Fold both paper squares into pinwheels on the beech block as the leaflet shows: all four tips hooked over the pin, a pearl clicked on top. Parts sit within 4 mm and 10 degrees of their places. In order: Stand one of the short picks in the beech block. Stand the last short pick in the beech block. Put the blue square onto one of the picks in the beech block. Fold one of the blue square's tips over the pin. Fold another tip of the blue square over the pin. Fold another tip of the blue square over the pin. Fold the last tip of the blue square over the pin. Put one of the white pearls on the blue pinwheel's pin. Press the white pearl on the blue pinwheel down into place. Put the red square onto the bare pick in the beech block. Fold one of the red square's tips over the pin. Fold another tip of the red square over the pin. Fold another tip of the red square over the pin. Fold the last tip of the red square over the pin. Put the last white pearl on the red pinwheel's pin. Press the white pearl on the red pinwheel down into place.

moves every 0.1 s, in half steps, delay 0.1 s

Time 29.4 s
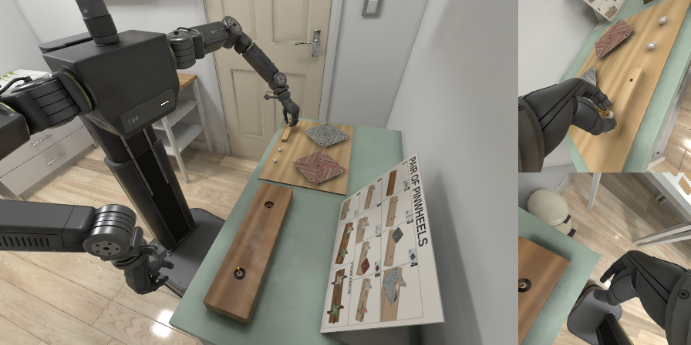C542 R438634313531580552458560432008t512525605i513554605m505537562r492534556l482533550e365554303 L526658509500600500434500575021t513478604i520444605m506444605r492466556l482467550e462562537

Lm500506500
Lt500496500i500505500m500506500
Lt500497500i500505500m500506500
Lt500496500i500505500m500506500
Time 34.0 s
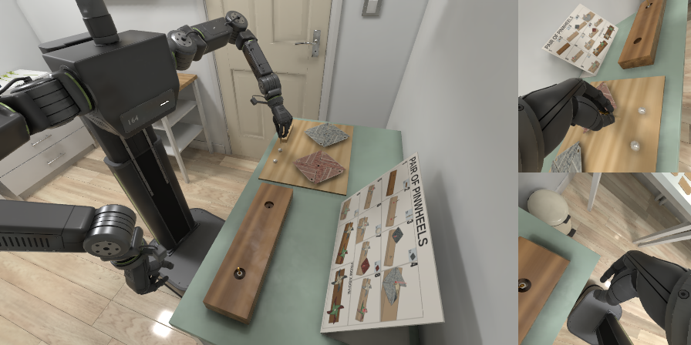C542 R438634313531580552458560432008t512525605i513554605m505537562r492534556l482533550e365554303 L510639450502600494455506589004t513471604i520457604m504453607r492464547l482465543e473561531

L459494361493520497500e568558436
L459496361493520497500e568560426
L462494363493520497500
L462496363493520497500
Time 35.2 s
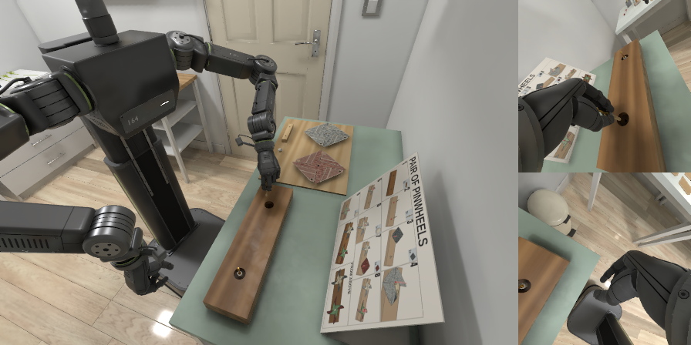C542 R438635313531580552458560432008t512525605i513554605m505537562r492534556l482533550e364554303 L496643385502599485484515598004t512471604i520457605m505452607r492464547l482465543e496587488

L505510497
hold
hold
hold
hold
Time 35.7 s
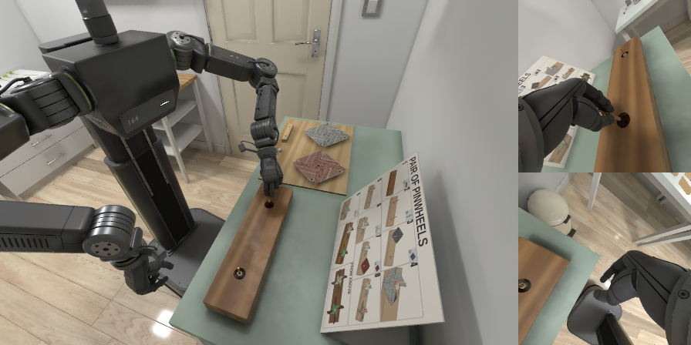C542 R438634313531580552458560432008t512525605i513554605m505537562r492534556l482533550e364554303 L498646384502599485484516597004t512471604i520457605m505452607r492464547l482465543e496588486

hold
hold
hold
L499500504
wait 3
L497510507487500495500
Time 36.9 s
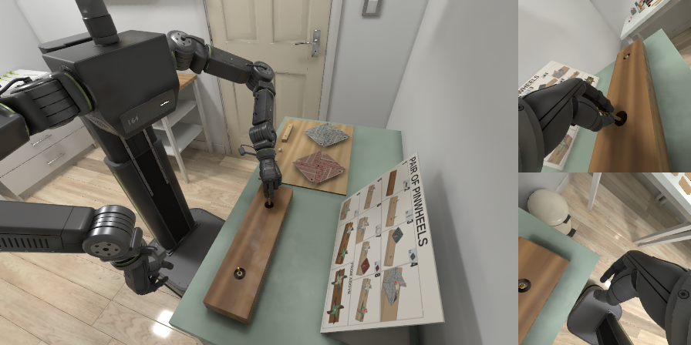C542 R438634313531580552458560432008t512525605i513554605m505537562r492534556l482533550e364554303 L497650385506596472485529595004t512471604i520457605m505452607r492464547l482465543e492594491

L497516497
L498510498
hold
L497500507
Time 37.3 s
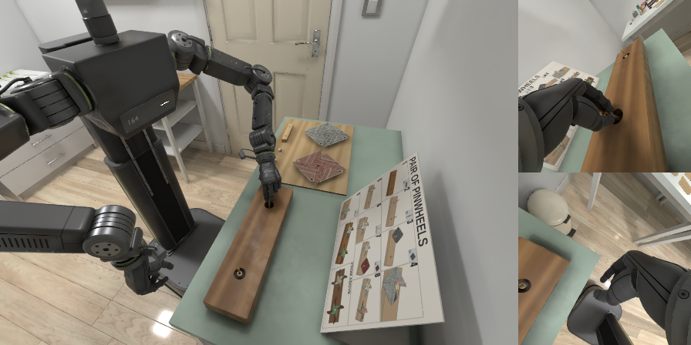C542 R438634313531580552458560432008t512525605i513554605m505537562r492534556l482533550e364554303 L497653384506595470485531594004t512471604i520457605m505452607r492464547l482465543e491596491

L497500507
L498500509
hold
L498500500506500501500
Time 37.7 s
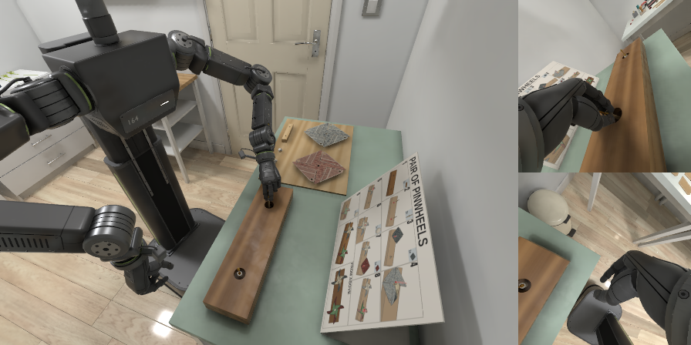C542 R438634313531580552458560432008t512525605i513554605m505537562r492534556l482533550e364554303 L497653385506595470485531594004t513471604i520457605m505453606r492464547l482465543e490596492

L501500494515500501500
L502502489519500502500
L500502490517500502500
L499500494513500501500
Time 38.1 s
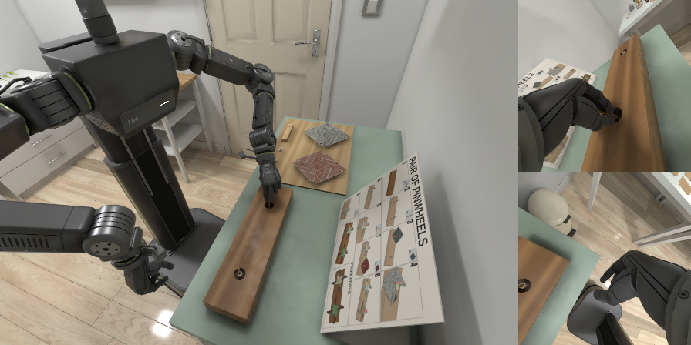C542 R438634313531580552458560432008t512525605i513554605m505537562r492534556l482533550e364554303 L497653384505598479485522596004t513471604i520457605m505453606r492464547l482465543e493594487

hold
hold
hold
L501502496511500502500
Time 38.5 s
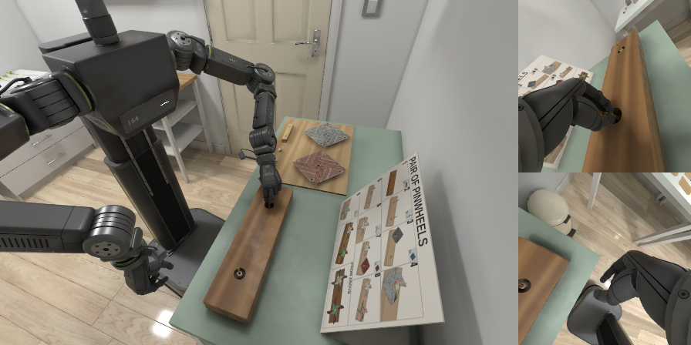C542 R438634313531580552458560432008t512525605i513554605m505537562r492534556l482533550e364554303 L497653384505598482485519597004t513471604i520457605m505453606r492464547l482465543e494593486

L502504491521500504500
L502506491524500505500
L501510494517500504500
L500514498
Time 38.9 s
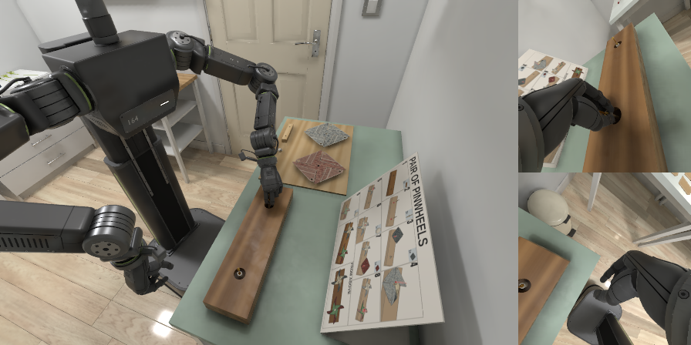C542 R438634313531580552458560432008t512525605i513554605m505537562r492534556l482533550e364554303 L498655382502600494484507599004t513471604i520457605m505453606r492464547l482465543e496591480

L498516500504500499500
R498498502 L498512502
hold
hold
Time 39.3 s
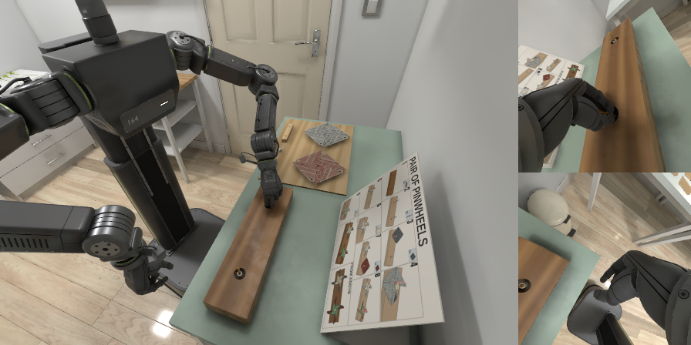C542 R437634313532580552458560432008t512525605i513554605m505537562r492534556l482533550e364554303 L498657382503600495484505599004t513471604i520457605m505453606r492464547l482465543e496592479

hold
L500498502t501489496m500509495
L500494502t500496499i499501500m500503499
L500494502t500501500i500499500m499500500
Lt500501500i500499500m499499500
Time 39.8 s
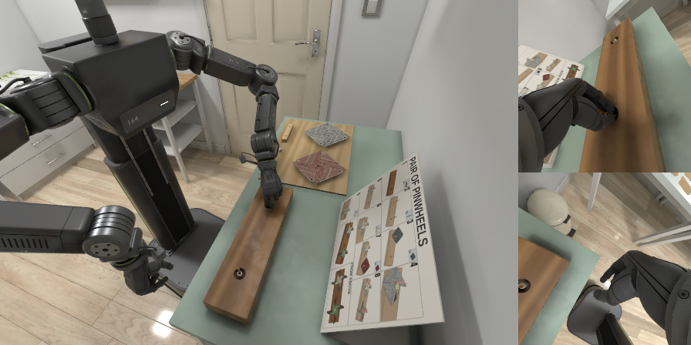C542 R437635313531580552458560432008t512525605i513554605m505537562r492534556l482533550e364554303 L498656382503600496484505599005t513471604i520456605m506452607r492464547l482465543e496592479

Lt500502500i500498500m500499500
Lt500502499i500498499m500498499
Lt500505500i500493500m500494499r500501501l500500501
Lt500506500i500489500m500493499
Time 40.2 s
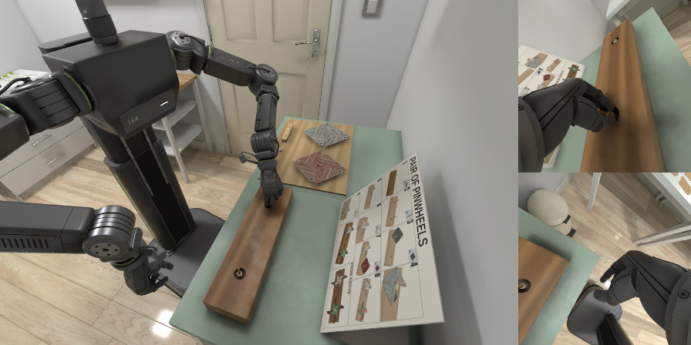C542 R438634313531580552458560432008t512525605i513554605m505537562r492534556l482533550e364554303 L498656382503600496484505599010t513474604i520453605m505450607r492464547l482465543e496592479

L498498502t500503500r500500504l500501503
Li499496500r500501503l501502505
L498490502r500501506
L498476502l500500503
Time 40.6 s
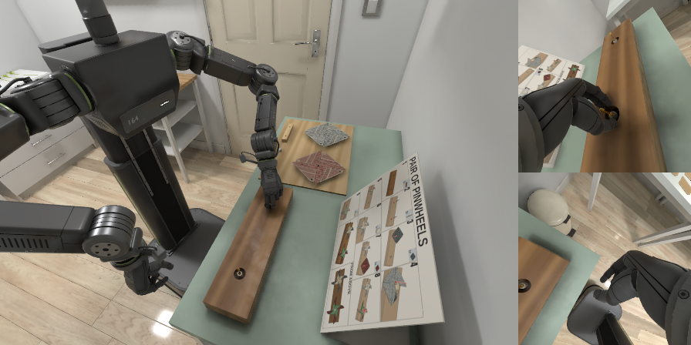C542 R438634313531580552458560432008t512525605i513554605m505537562r492534556l482533550e364554303 L498656382503600495484505599022t513478604i520443605m505443606r492465551l482467547e496591479

L498462502r500500504l500500501
L498452502l500500501e511472504
R508498525 L498450502r500500501l500500501
R523498567 L498450502
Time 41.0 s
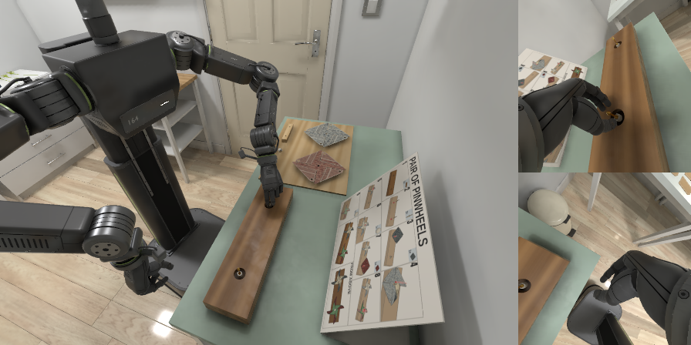C542 R438634313531580552458560432008t512525605i513554605m505537562r492534556l482533550e365554303 L498649382503600495484505599022t513478604i520444605m505443606r492466555l482467549e498587480

R537500604 L505462513502506500500
R544500624 L518478537506514499500
R547498629 L535492566511524495500
R545498629500500500500 L547500594515532493500
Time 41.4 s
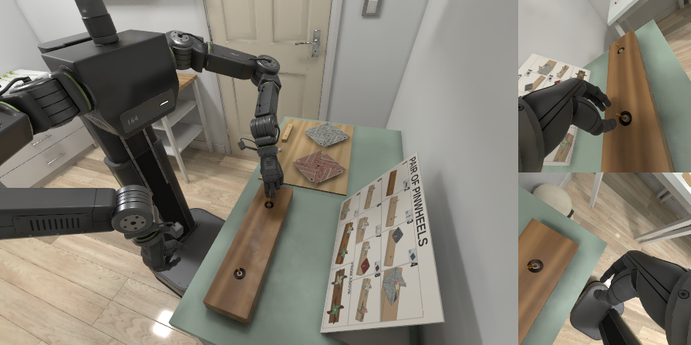C542 R444635330531580551458560432008t512525605i513554605m505537562r492534556l482533550e378553303 L500643386504600498490503599022t513478604i520444605m505443606r492466555l482467549e499582484

R544498627e611500521 L555500613518538490500
R542500628e617498530 L562502624520542489500
R546506625500500498500 L563502629523546491500
R547518621 L566500631523546491500
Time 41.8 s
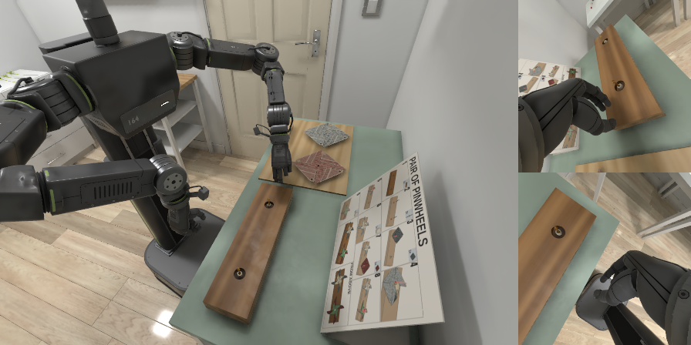C542 R453635353531580551458560432008t512525605i513554605m505537562r492534556l482533550e399553307 L510644406510599507513492599022t513478604i520444605m505443606r492466555l482467549e497574497

R546540609 L563502629523546491500
R543562593 L563502629524546489500
R539572575 L563502629524548489500
R531568559 L564502631524548489500e486484530
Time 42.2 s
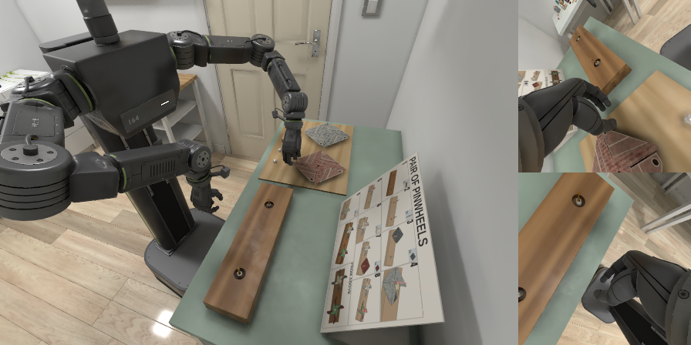C542 R461643373531580551458560431008t512525605i513554605m505537562r492534556l482533550e417562317 L523644430520597516539477589022t513478604i520444605m505443606r492466555l482467549e494571506

R521548538 L563502629524546489500e491482523
R510526516 L562502632524546489500
R501510504 L562502632524546489500
L562502632524546489500
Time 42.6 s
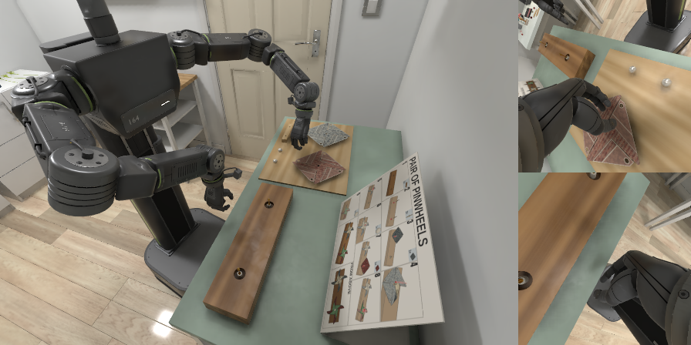C542 R465651379532580551458560432008t512525605i513554605m505537562r492534556l482533550e422567322 L535645454532592521561463570022t513478604i520444605m505443606r492466555l482467549e491568511

L561508628524546489500
L560516626524544489500
L549532602521536491500
L531552565515522495500
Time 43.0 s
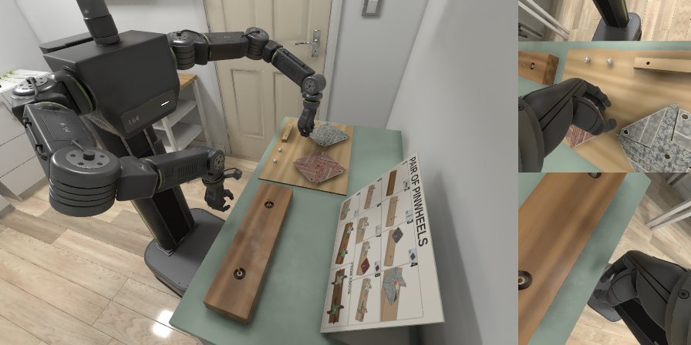C542 R465651379532580551458560432008t512525605i513554605m505537562r492534556l482533550e422567322 L546647476544587522574451545022t513478604i520444605m505443606r492466555l482467549e490568513

L513554532
L503534512503504497500
L498512502502502498500
hold
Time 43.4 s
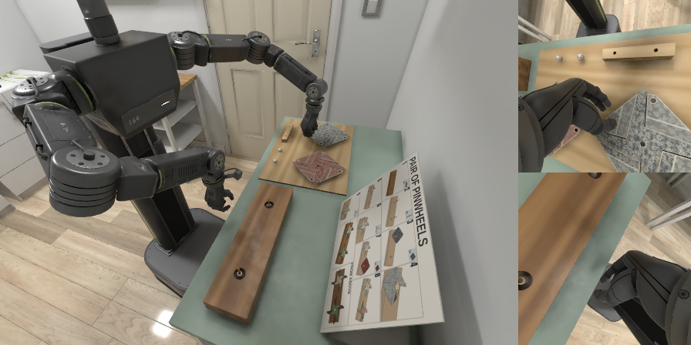C542 R465651379532580551458560432008t512525605i513554605m505537562r492534556l482533550e422567322 L550655483547585523576448538022t513478604i520444605m505443606r492466555l482467549e491571511

hold
hold
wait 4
L495498497
hold
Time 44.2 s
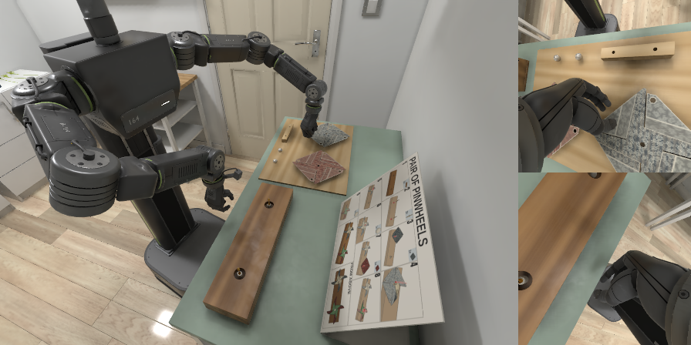C542 R465651379532580551458560432008t512525605i513554605m505537562r492534556l482533550e422567322 L550655483548585523576447537022t513478604i520444605m505443606r492466555l482467549e491571511

hold
hold
L496514499
L494532501e509510484
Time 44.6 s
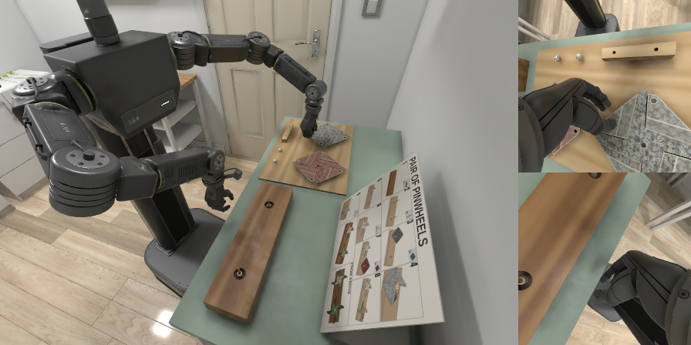C542 R465651379532580551458560432008t512525605i513554605m505537562r492534556l482533550e422567322 L549655482548585523576447537022t513478604i520444605m505443606r492466555l482467549e491571510

L498542502
L505540505
L510530506
L511516506
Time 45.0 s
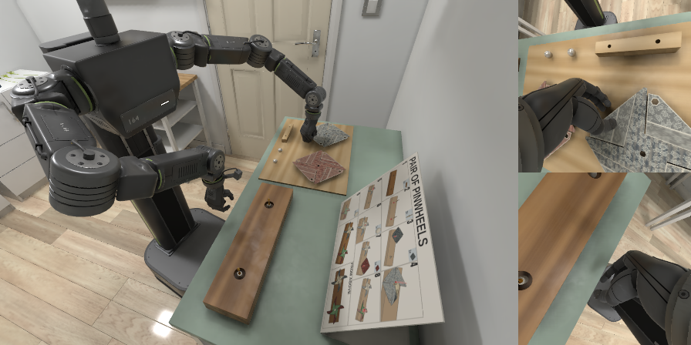C542 R465651379532580551458560432008t512525605i513554605m505537562r492534556l482533550e422567322 L550663483547585523576447537022t513478604i520444605m505443606r492466555l482467549e492574507

L514506507
L514500509
L516500509
L516498509502498498500
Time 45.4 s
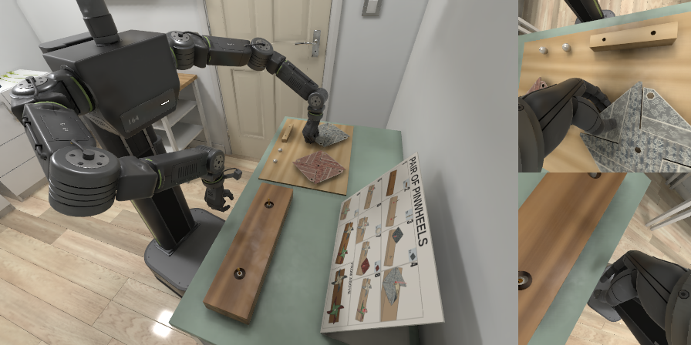C542 R465651379532580551458560432008t512525605i513554605m505537562r492534556l482533550e422567322 L553664485547585523576447537022t513478604i520444605m505444605r492466555l482467549e493576504

L511496506505498493500m501499500
L505494503509500486500
L498492500515500474500
L494490499517500466500
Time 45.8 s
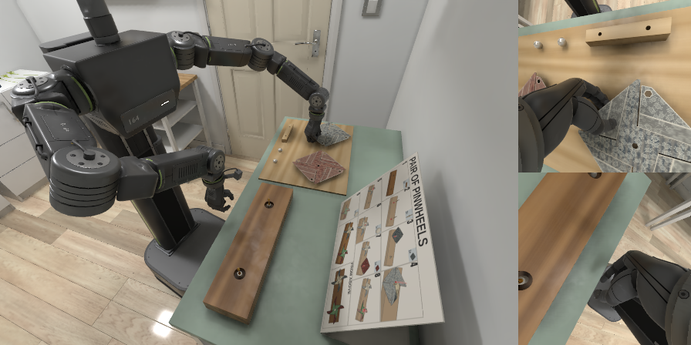C542 R465651379532580551458560432008t512525605i513554605m505537562r492534556l482533550e422567322 L555663485552581526573442536022t513478604i520444605m506443605r492466555l482467549e493576504

L491488498518500461500
L491488498518500459500
L491488496520500459500
L493490495520500461500
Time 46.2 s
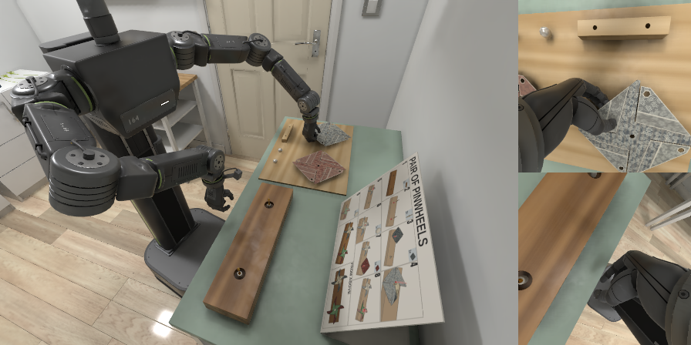C542 R465651379532580551458560432008t512525605i513554605m505537562r492534556l482533550e422567322 L555661486571561536554420527022t513478604i520444605m506443605r492466555l482467549e490572511

L493490495520500461500
L493490495520500461500
L493490497518502461500
L495490497517502464500
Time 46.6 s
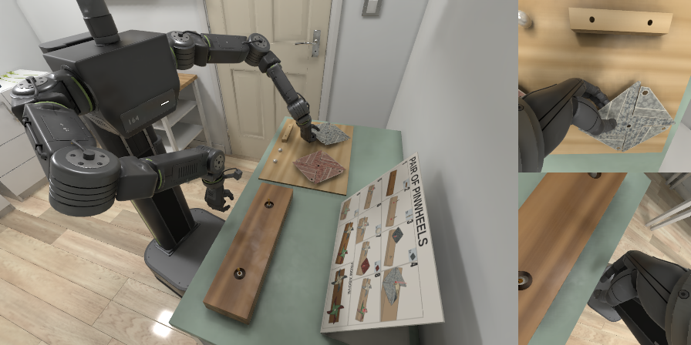C542 R465651379532580551458560432008t512525605i513554605m505537562r492534556l482533550e422567322 L554659485582540541536408517022t513478604i520444605m506443605r492466555l482467549e490573511

L496492499511500475500
hold
L498498498
hold
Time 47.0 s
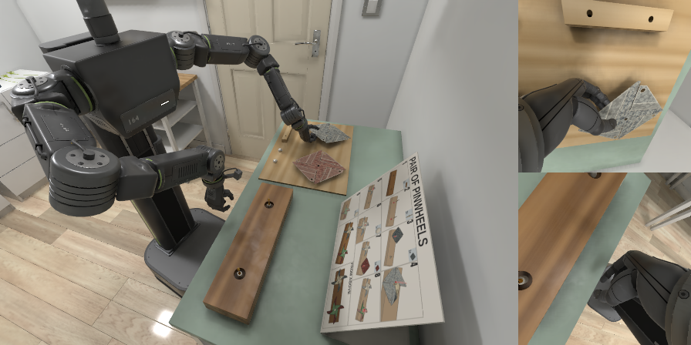C542 R465651379532580551458560432008t512525605i513554605m505537562r492534556l482533550e422567322 L554658485586526543523403511022t513478604i520444605m506443605r492466555l482467549e490575511

hold
L498498500t500498500i500502500m500503500
L498498500500502500500t500496500i500504500m500505500
Lm500505500
Lt500497500i500504500m500505500
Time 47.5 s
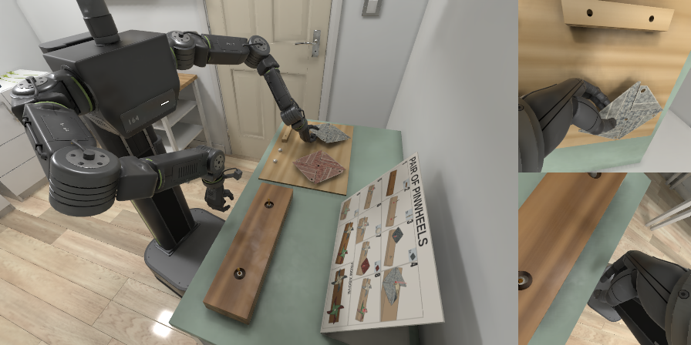C542 R465651379532580551458560432008t512525605i513554605m505537562r492534556l482533550e422567322 L554658485587526543523403511017t513476604i520446605m506446605r492466555l482467549e490575511

Lt500497500i500504500m500505500
Lt500497500i500504500m500506500
Lt500497500i500504500m500506500
Lt500497500i500504500m499506499
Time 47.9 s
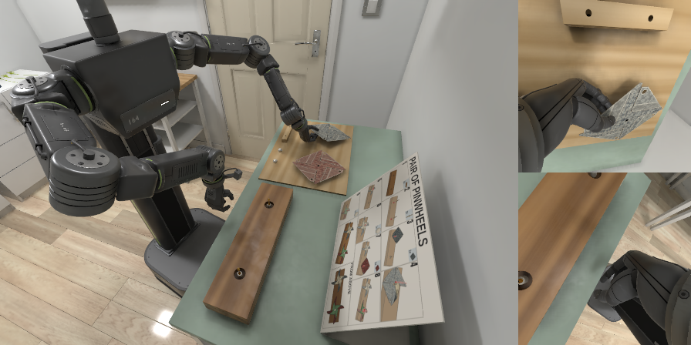C542 R465651379532580551458560432008t512525605i513554605m505537562r492534556l482533550e422567322 L554658485587526542523403511008t513472604i520451605m506453606r492466555l482467549e489575511

Lt499497500i500505500
Lt499496500i500505500m500503500
Lt500496500i500504500
Lt500499500i500502500m501500500
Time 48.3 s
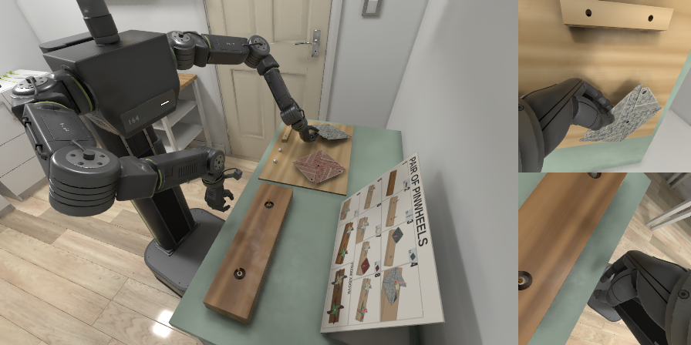C542 R465651379532580551458560432008t512525605i513554605m505537562r492534556l482533550e422567322 L554658485587526542523403511000t512469604i520456606m505457605r492466555l482467549e489575511

Lt501496499i499502499m500502499
Lt501492497i499504498m499505497r500500497l501500498
Li499503498
Lt501491497i499504499m499505498
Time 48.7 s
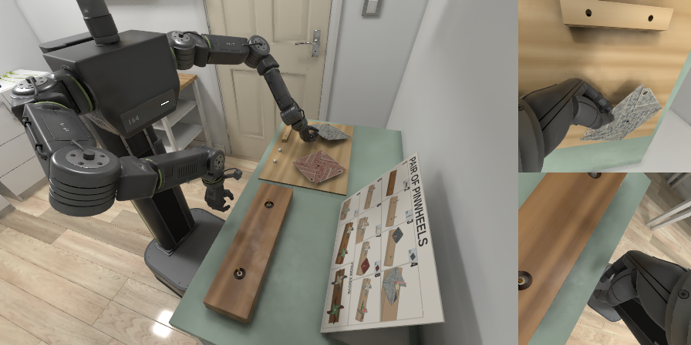C542 R465651379532580551458560432008t512525605i513554605m505537562r492534556l482533550e422567322 L554658485587526542523403511000t513468604i520457605m505458605r492466554l482467548e489575511

Lr500500498l500500498
Lr500500498
Lr500500498l500500498
L498496500
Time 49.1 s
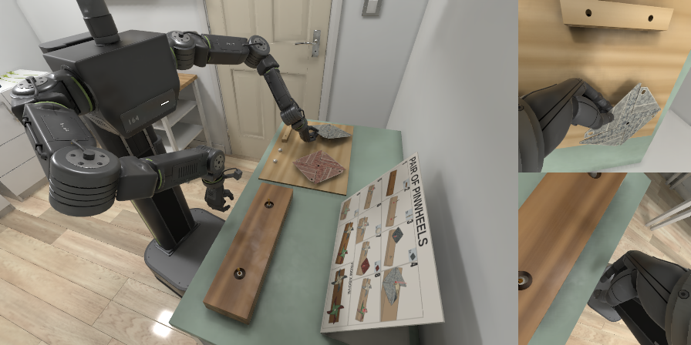C542 R465651379532580551458560432008t512525605i513554605m505537562r492534556l482533550e422567322 L554658485587526542523403511000t513468604i519457606m505459605r492466551l482467546e489575511

L498488500t500491497r500500498l500499498
L498478498
L498466498
L493460497m500505497r500499498l500499499e498478511
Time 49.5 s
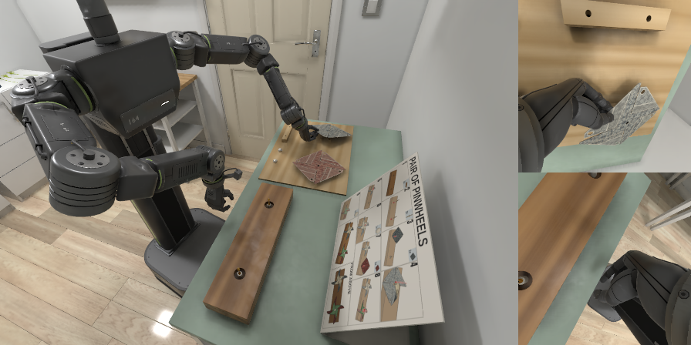C542 R465651379532580551458560432008t512525605i513554605m505537562r492534556l482533550e422567322 L554656485587526542523403511000t513468604i519458606m505459605r492466549l482466544e489574512

L482456485504508501500
L467454472506516501500
L448448452511528502500
L431442437513538501500r499499499
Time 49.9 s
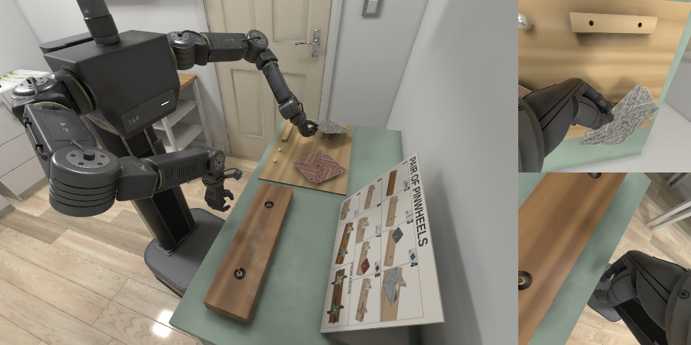C542 R465651379532580551458560432008t512525605i513554605m505537562r492534556l482533550e422567322 L552649483588526539525403509000t513468604i519458606m506459605r492465548l482465543e488570515

L417446422510546500500
L410454415505552497500
L408464408501556496500
L407474404501558494500
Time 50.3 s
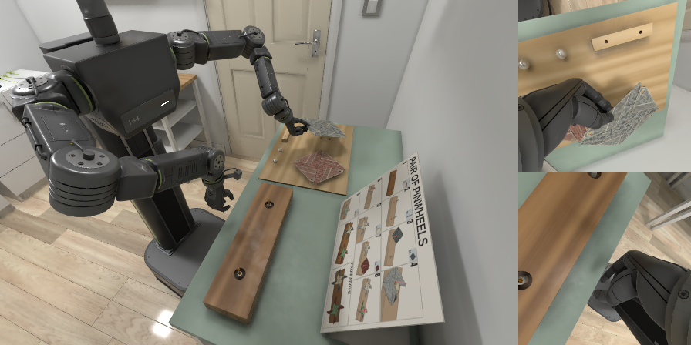C542 R465651379532580551458560432008t512525605i513554605m505537562r492534556l482533550e422567322 L539640469596524516525403496000t513468604i519458606m506459605r491464547l482465543e485568519

L409486401501560494500
L408496399499562494500
L412502397499564494500e519516473
L413504394499564494500
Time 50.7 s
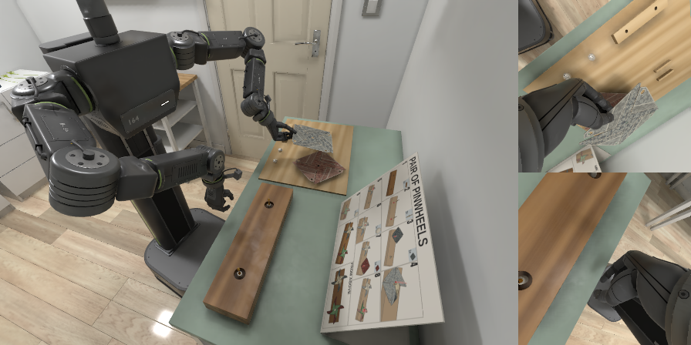C542 R465651379532580551458560432008t512525605i513554605m505537562r492534556l482533550e422567322 L521637448595521475518402487000t513468604i519458606m506459605r491464547l482465543e486570517

L417504393497564497500
L423506390497564497500
L427506389497564497500
L430510386497564497500e532522440
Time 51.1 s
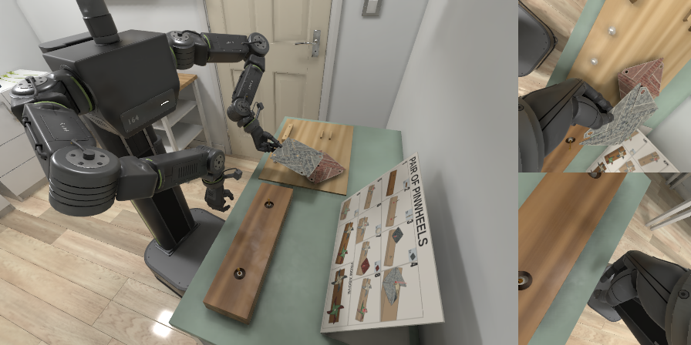C542 R465651379532580551458560432008t512525605i513554605m505537562r492534556l482533550e422567322 L506637428578518441509402483000t513468604i519458606m506459605r491464547l482465543e491575509

L434516387495562497500e532520433
L441524392495560497500
L453530406497550497500
L463530426498540498500
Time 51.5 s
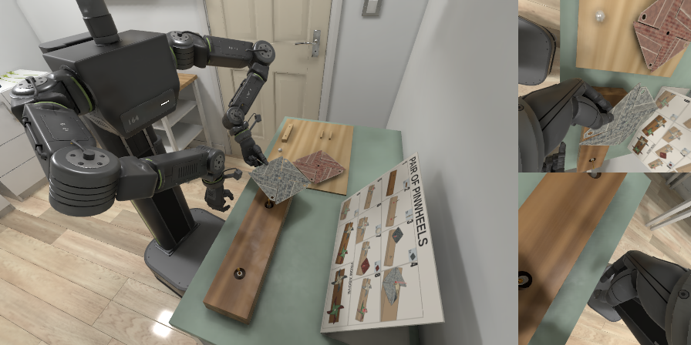C542 R465651379532580551458560432008t512525605i513554605m505537562r492534556l482533550e422567322 L494641407551514415500401483000t513468604i519458606m506459605r491464547l482465543e496579497

L478522456498524498500
R498498500
L495502495500504500500
hold
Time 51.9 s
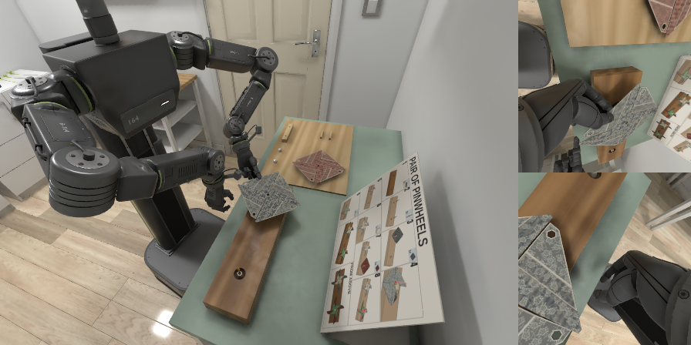C542 R465651379532580551458560432008t512525605i513554605m505537562r492534556l482533550e422567322 L490644399539513409497401485000t513468604i519458606m506459605r491464547l482465543e497581493

hold
hold
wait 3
L500500502
hold
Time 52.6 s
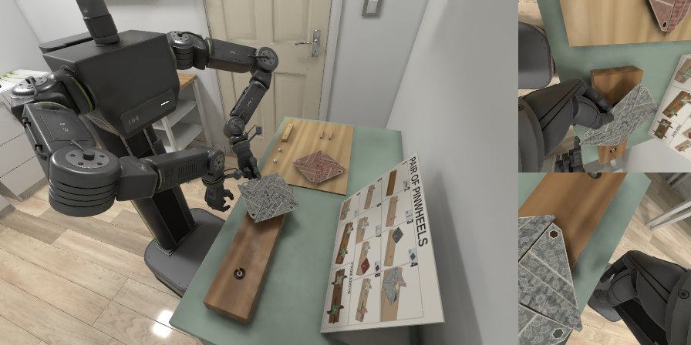C542 R465651379532580551458560432008t512525605i513554605m505537562r492534556l482533550e422567322 L490644399539513409498401485000t513468604i519458606m506459605r491464547l482465543e497581493

hold
hold
L496506501500494500500
L495512503500490500500
L495516503
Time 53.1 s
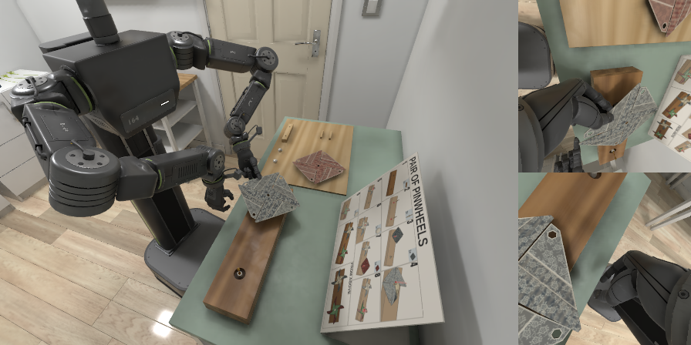C542 R465651379532580551458560432008t512525605i513554605m505537562r492534556l482533550e422567322 L490645399541513410498401484000t513468604i519458606m506459605r491464547l482465543e497582492

L497516503
L496516501
L498514500
L498514500
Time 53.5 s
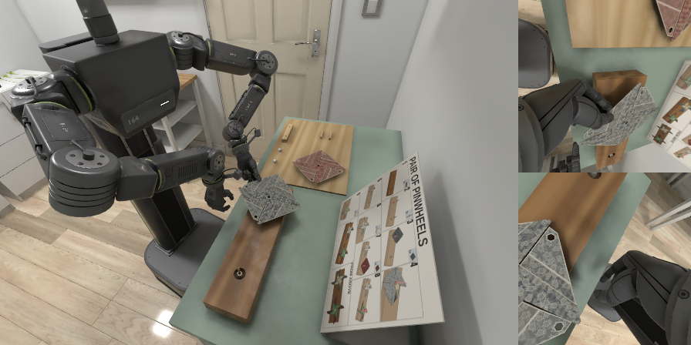C542 R465651379532580551458560432008t512525605i513554605m505537562r492534556l482533550e422567322 L490648400543513411498401484000t513468604i519458606m506459605r491464547l482465543e496584491

L498514500500500502500
L498514500503500503500
L498514500506500507500
L498512500508498508500
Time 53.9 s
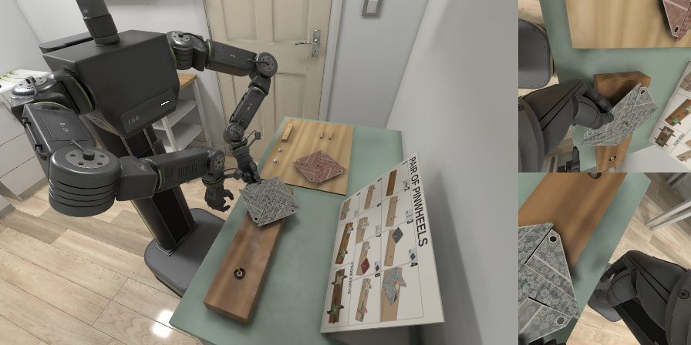C542 R465651379532580551458560432008t512525605i513554605m505537562r492534556l482533550e422567322 L490651400543515411500401484000t513468604i519458606m506459605r491464547l482465543e496585491

L498510498508498508500
L498506498
hold
L498500500
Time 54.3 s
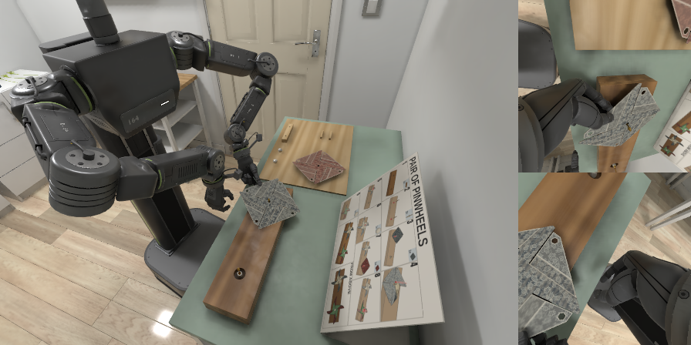C542 R465651379532580551458560432008t512525605i513554605m505537562r492534556l482533550e422567322 L490653400543520412504402480000t513468604i519458606m506459605r491464547l482465543e497584489

hold
hold
L498496500t501496499i500501500m499503499
L498494500t500501500i500501500m500501500
L498494500i500499500m500499500
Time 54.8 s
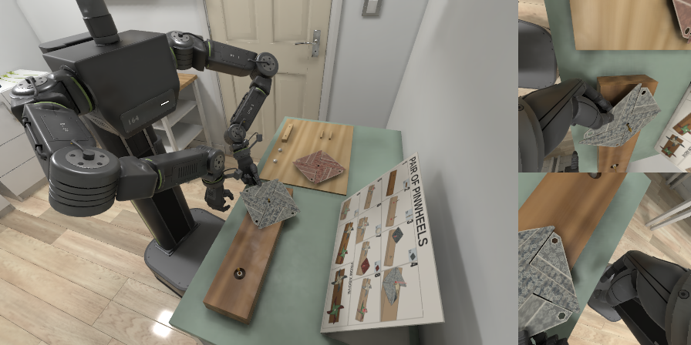C542 R465651379532580551458560432008t512525605i513554605m505537562r492534556l482533550e422567322 L490653400543520412504402480000t513468604i520457606m506459605r491464547l482465543e497584489

Lt500501500i500498500m500498500
Lt500501500i500497500m500497500
Lt500502499i500495500m500497499
Lt500507500i500485501m500491500r500500502l500501502
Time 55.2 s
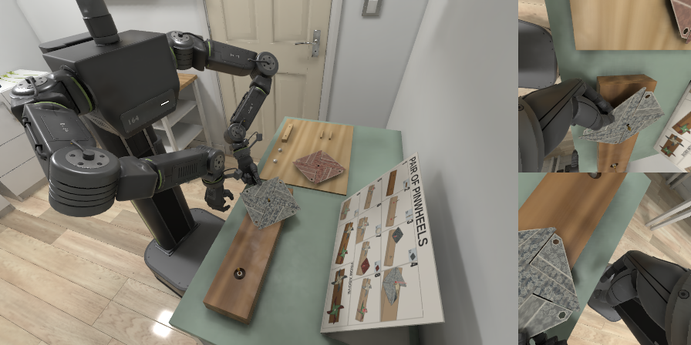C542 R465651379532580551458560432008t512525605i513554605m505537562r492534556l482533550e422567322 L490652400543520412504402480001t513471605i519458605m506456605r491464547l482465543e497584490

Lt500506500i501486501r500501503l500501503
Lt500503500i501491499r500501506l500502504
Lt500499500i501499499m500496501l500500503
L498498502t500498500m499496501l500500501
